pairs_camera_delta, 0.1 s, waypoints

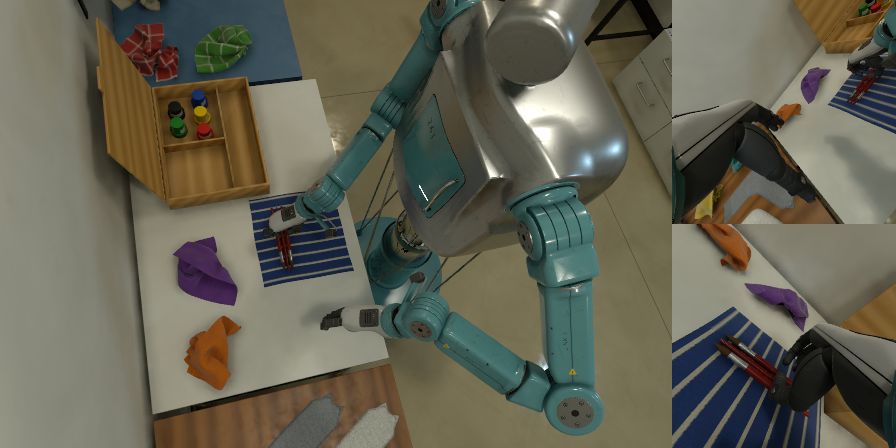R -146 27 1312, -12 37 92, -97 14 -19, 6, tips 17 32 107, 18 63 108, 7 43 74. L 38 214 1038, -12 35 93, 99 6 10, 96, tips 15 12 123, 21 -106 124, 4 -106 125. Base. Camera 1275, 12 -36 -92

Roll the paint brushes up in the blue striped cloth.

R: position x=-13 y=-57 z=-42 rotation rx=+0.8 ry=-0.4 rz=-1.8 grip=+1 thumb thumb_x=-1 thumb_y=+0 thumb_z=+0 index index_x=+0 index_y=+0 index_z=+0 middle middle_x=+0 middle_y=+0 middle_z=+0 | L: position x=+0 y=+0 z=+0 rotation rx=-0.4 ry=-0.6 rz=+0.2 | base forward=+0 left=+0 turn_left=+0.0
